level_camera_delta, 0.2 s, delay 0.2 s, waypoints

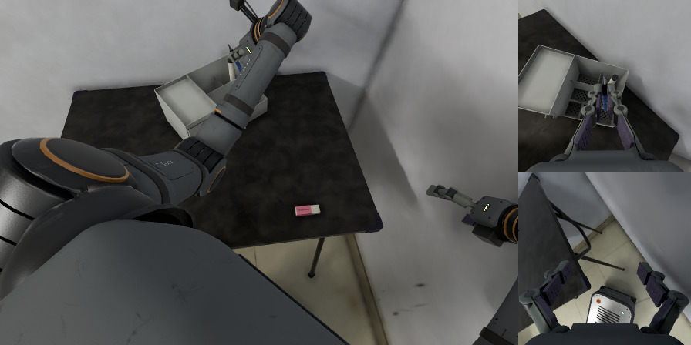R 427 560 253, -12 79 61, 81 43 -40, 106. L -59 436 627, -50 68 54, 61 -17 78, 8. Camera 1400, 0 86 52, 100 0 0

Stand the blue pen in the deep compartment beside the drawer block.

R500500500500500500501 L470483515506509526492
